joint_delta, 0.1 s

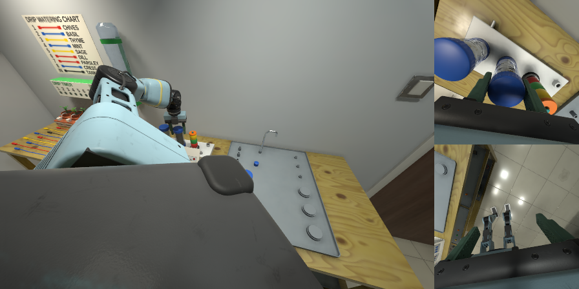R joints 105 39 -56 131 -71 116 -85, 325 -168 348, 0 0 -100, 0 -100 0, 110. L joints 56 105 -75 64 -60 63 -154, 194 803 133, 0 1 -100, 95 -32 0, 57. Torso joints 460. Base. Head 66 39. Camera 114 78 608, 32 71 -63, 91 -41 0

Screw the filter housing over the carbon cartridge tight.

R500500500500500500501500 L501496502497494507448514 B500500500
